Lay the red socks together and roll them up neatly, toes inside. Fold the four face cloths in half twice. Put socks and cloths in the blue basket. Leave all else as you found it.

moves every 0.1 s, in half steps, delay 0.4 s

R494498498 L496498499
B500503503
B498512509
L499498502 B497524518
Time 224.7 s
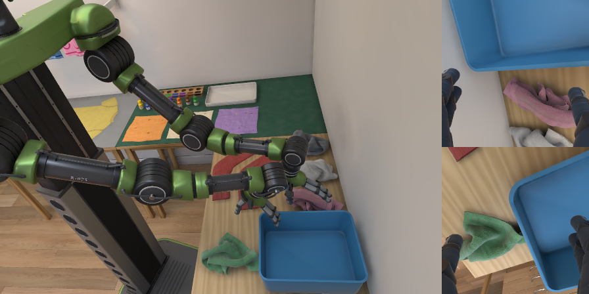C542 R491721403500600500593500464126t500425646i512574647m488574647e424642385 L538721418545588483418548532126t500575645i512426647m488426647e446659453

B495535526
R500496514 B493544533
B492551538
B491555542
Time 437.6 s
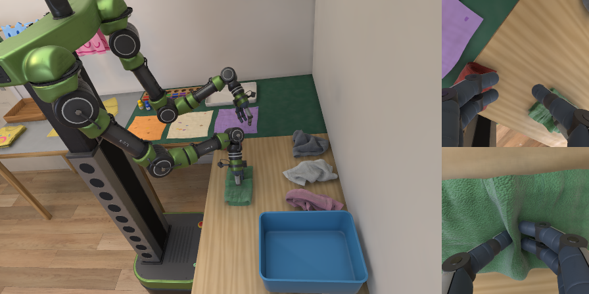C542 R473758478500600502506498600007t500489644i512512646m488512646e402686451 L488724546509599485550483415040t500529645i512472646m488472647e393692545

R497460493505486493500t500506498i500494498
R496460492503486495500
R495460489503488495500m500495498
R495460487504488498500
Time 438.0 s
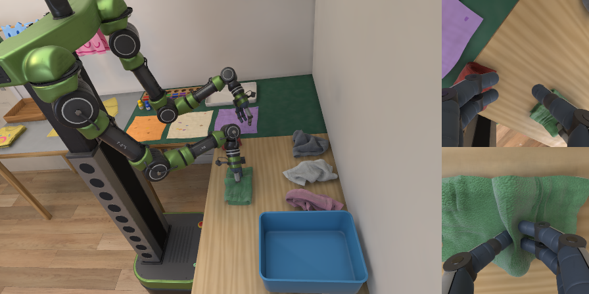C542 R472751478502600505498495600006t500489644i512512646m488512646e398688448 L488724546509599485550483415040t500529645i512472646m488472647e393692545

R494458481504488498500
R493456478502488497500
R491456474502490497500
R492458473502490497500m500495498
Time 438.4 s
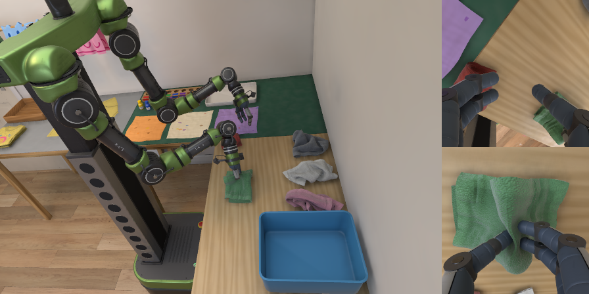C542 R472744476505600508489493599005t500489644i512512646m488511646e393690445 L488724546509599485550483415040t500529645i512472646m488472647e393692545

R490460469502490497500
R490464466502488497500
R492470463502488497500i500494498
R491476460504490498500
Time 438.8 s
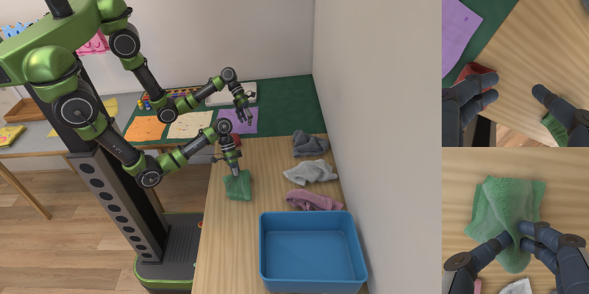C542 R471737473506599510483491598005t500490644i512511646m488511646e391690443 L488724546509599485550483415040t500529645i512472646m488472647e393692545

R490480454
R488484448503500500500
R487488438504504501500
R485488426504506501500
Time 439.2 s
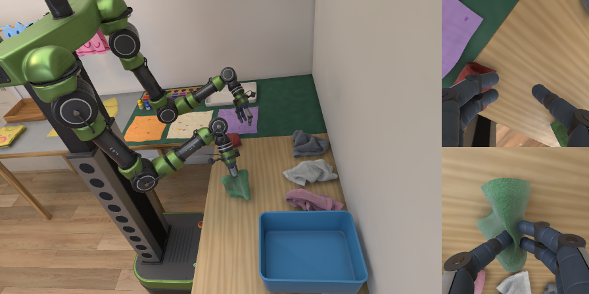C542 R470731467507599512476490596004t500490644i512511646m488511646e387692440 L488724546509599485550483415040t500529645i512472646m488472647e393692545

R484490418503506502500
R483490413502506501500
R483492413502506501500
R485492414502506501500
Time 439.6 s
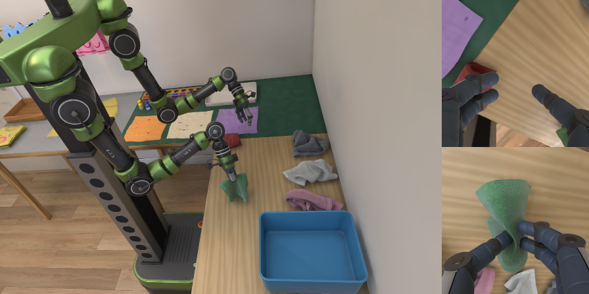C542 R468729458507599514476488596004t500490644i512511646m488511646e383692436 L488724546509599485550483415040t500529645i512472646m488472647e393692545

R486492422503506502500
R489494432
R489496449503504502500
R491498464502506501500
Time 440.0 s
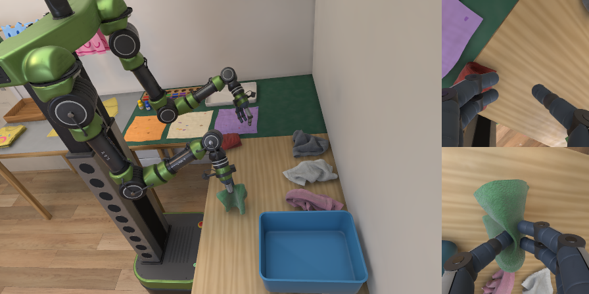C542 R466727443506598516479485597004t500490644i512511646m488511646e378693433 L488724546509599485550483415040t500529645i512472646m488472647e393692545

R494498481
R497498491
hold
hold
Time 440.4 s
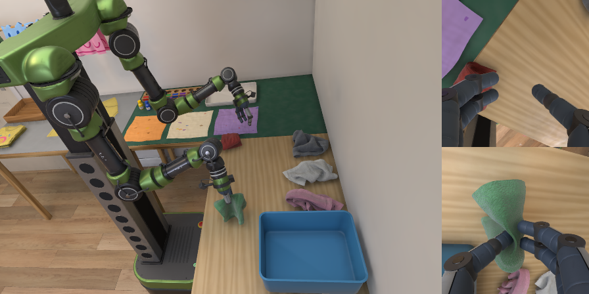C542 R464726432505598518482483597004t500490644i512511646m488511646e376693431 L488724546509599485550483415040t500529645i512472646m488472647e393692545

hold
hold
hold
hold
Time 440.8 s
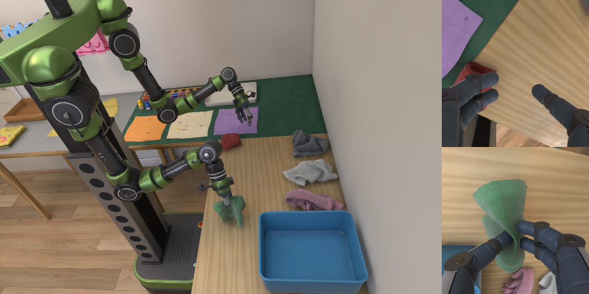C542 R464726430506598518484483597004t500490644i512511646m488511646e375693431 L488724546509599485550483415040t500529645i512472646m488472647e393692545

hold
hold
hold
hold
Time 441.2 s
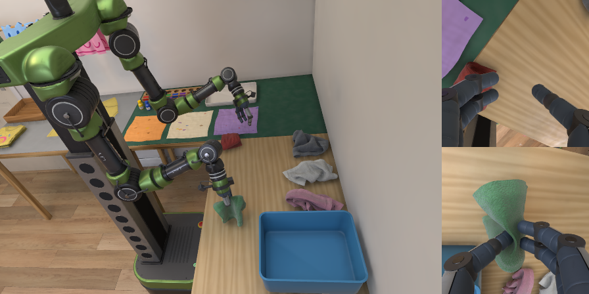C542 R464726430506598518484483597004t500490644i512511646m488511646e375693431 L488724546509599485550483415040t500529645i512472646m488472647e393692545

hold
hold
hold
hold
hold
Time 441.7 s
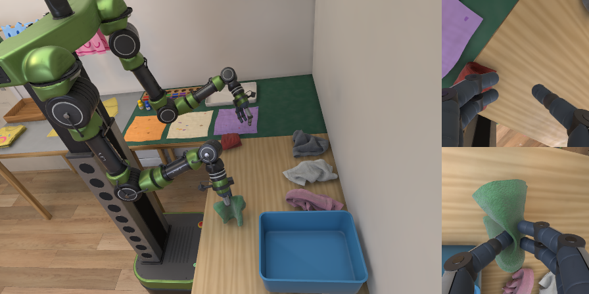C542 R464726430506598518484483597004t500490644i512511646m488511646e375693431 L488724546509599485550483415040t500529645i512472646m488472647e393692545

hold
R494494467499502502500
R491490433498506503500
R487488410498508503500
R487488406497508505500
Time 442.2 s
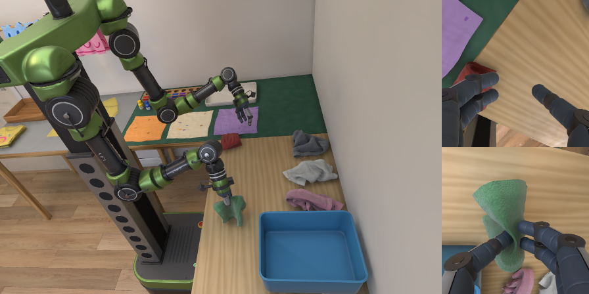C542 R464726430506598518484483597004t500490644i512511646m488511646e375693431 L488724546509599485550483415040t500529645i512472646m488472647e393692545

R487490410495508504500
R489492414495508504500
R488494419495508504500
R489494422495508504500
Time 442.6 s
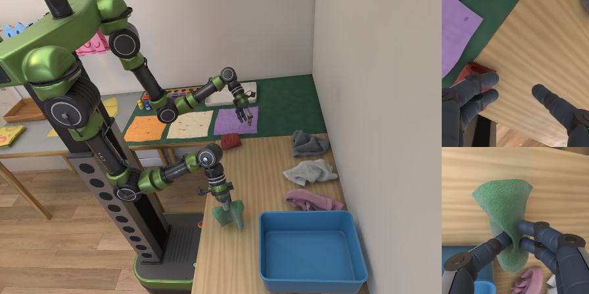C542 R463725421505598517487484598004t500490644i512511646m488511646e375693431 L488724546509599485550483415040t500529645i512472646m488472647e393692545

R491496425495508504500
R491496428494508505500
R492498431494508505500
R491498435495508504500
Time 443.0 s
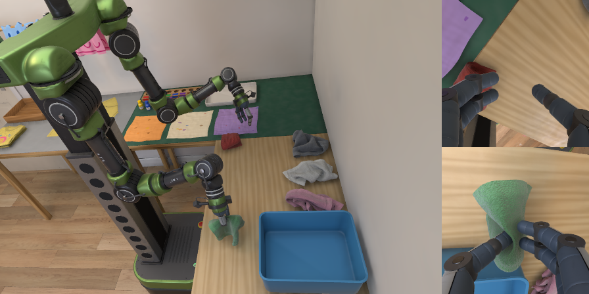C542 R461724406503599515491485599004t500490644i512511646m488511646e377693429 L488724546509599485550483415040t500529645i512472646m488472647e393692545

R492500438493508503500
R493500439492510501500
R494504442492510501500
R494506445493510500500
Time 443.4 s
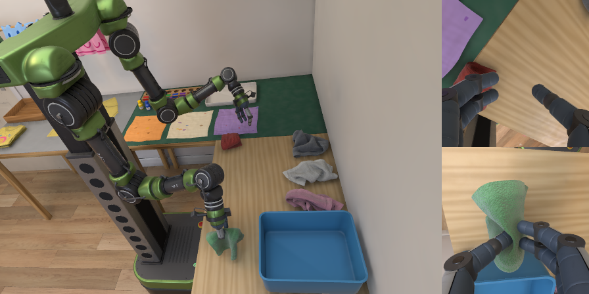C542 R460723393501599512497488599004t500490644i512511646m488511646e380693427 L488724546509599485550483415040t500529645i512472646m488472647e393692545

R495508455493510500500
R496510468493508500500
R497510481493506500500
R496512492
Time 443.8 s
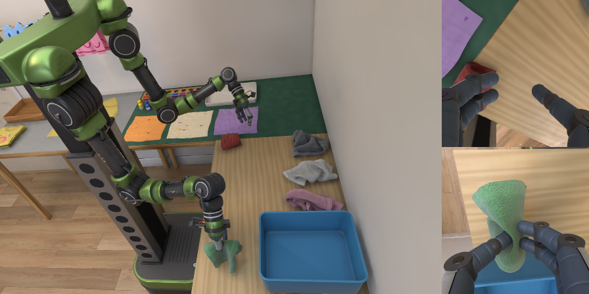C542 R459724382500600508502492600004t500490644i512511646m488511646e383693426 L488724546509599485550483415040t500529645i512472646m488472647e393692545

R497514498494502501500
R498516499496500499500
R498518499496500499500
R498518499
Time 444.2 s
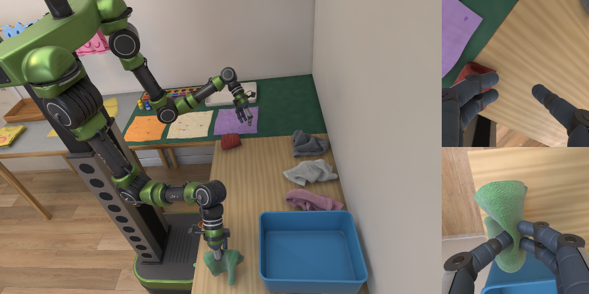C542 R458726376500600504507496600004t500490644i512511646m488511646e384692424 L488724546509599486550483415040t500529645i512472646m488472647e393692545

R497520500497500500500
R497520500497500500500
R497514500
hold
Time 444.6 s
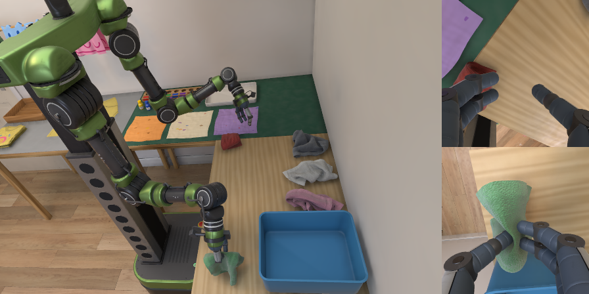C542 R458729375500600502508498600004t500490644i512511646m488511646e383693425 L488724546509599485550483415040t500529645i512472646m488472647e393692545

hold
hold
hold
hold
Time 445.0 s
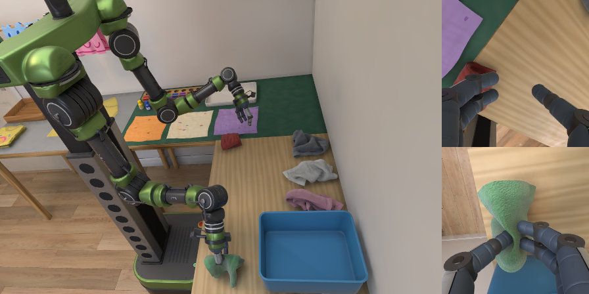C542 R458732375500600500508500600004t500490644i512511646m488511646e382693426 L488724546509599485550483415040t500529645i512472646m488472647e393692545

R499500502
R499500512496500499500
R500500524490500500500
R500500534487500501500
R501502537487500501500
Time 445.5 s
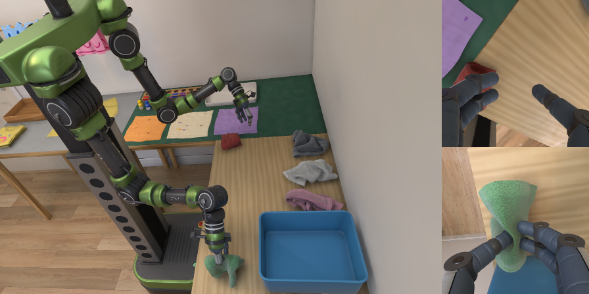C542 R458732375500600500508500600004t500490644i512511646m488511646e382693426 L488724546509599485550483415040t500529645i512472646m488472647e393692545

R501502537487500501500
R501504537487500501500t500506497m500495498
R501506537487500501500
R500510534486500500500
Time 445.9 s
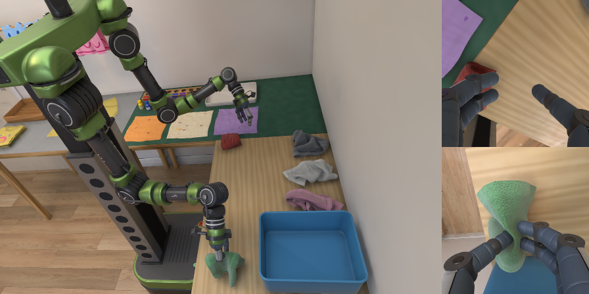C542 R459733378499600496508504600004t500489644i512511646m488511646e380693427 L488724546509599486550483415040t500529645i512472646m488472647e393692545

R500512534484500501500
R500514534484500501500
R500516534484500501500
R500520534484500501500
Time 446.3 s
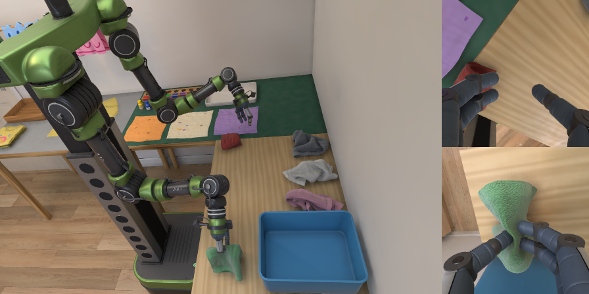C542 R459733384499599488508512599004t500489644i512510646m488511646e378693429 L488724546509599486550483415040t500529645i512472646m488472647e393692545

R502522533484500501500
R500522532486500500500
R501522530486500500500
R499522529484500501500
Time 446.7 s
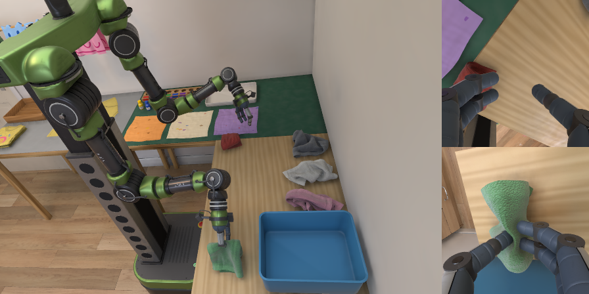C542 R459736390498598478507522597004t500489644i512510646m488511646e376693430 L488724546509599485550483415040t500529645i512472646m488472647e393692545

R501522527484500501500
R501524527484500501500
R501526527484500501500
R500526524484500501500
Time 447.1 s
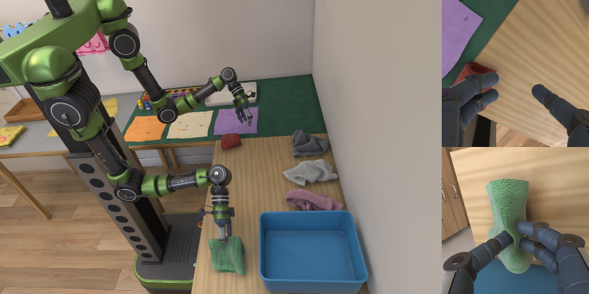C542 R460740396498595469507531595004t500489644i512510646m488511645e376693431 L488724546509599485550483415040t500529645i512472646m488472647e393692545

R501526523486500500500
R501524520486500500500
R499522519487500501500
R499522519487500501500
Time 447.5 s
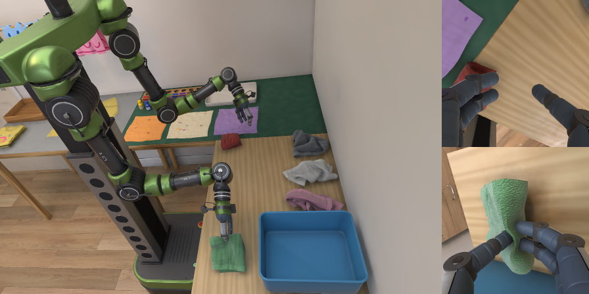C542 R460744400497592460507540591004t500489644i512510646m488510645e377693431 L488724546509599485550483415040t500529645i512472646m488472647e393692545

R499520516487500501500
R500520514487500501500
R501520513487500501500
R499520512487500501500
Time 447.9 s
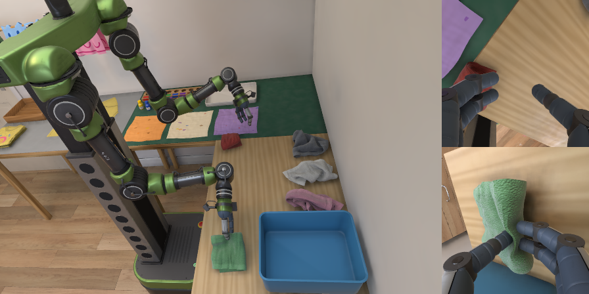C542 R460748404496588452507548587004t500489644i512510646m488510645e380693432 L488724546509599485550483415040t500529645i512472646m488472647e393692545

R499518512487500501500
R499516509487500501500
R498512506
hold
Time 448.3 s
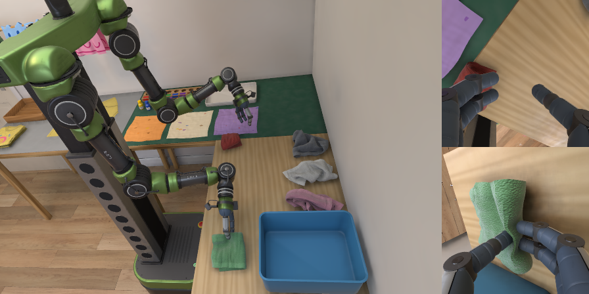C542 R461752407496583445506555583004t500489644i512510646m488510645e383693434 L488724546509599485550483415040t500529645i512472646m488472647e393692545

hold
hold
R497498500t500506498m500496499
Rt500502499i500500499m500500499
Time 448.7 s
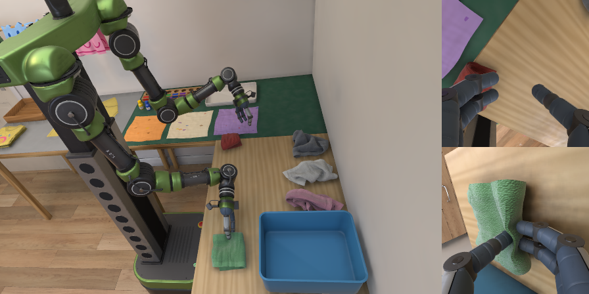C542 R461755408495579439506561579004t500489644i512510646m488510645e386692435 L488724546509599485550483415040t500529645i512472646m488472647e393692545

R499496502t500493501i500507501m500507501
R499494504t500488501i500512501m500512501
R500492507501498498500t500487501i500512501m500512501
R499490509505498496500m500508501
R498488513508496496500t500497500i500503500m500503500
R499484519508496496500i500501500
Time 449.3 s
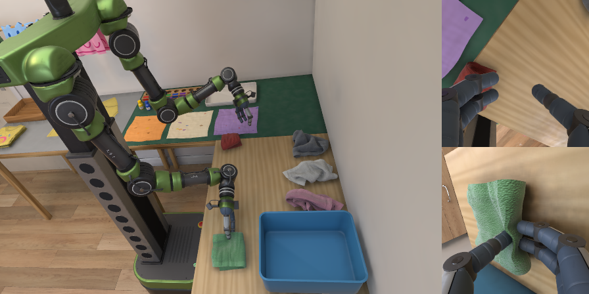C542 R461755408495579439506561579007t500488645i512512646m488512645e386692435 L488724546509599485550483415040t500529645i512472646m488472647e393692545

R499482526506496495500
R499484529507498493500
R505490531510502490500
R514496529515506486500
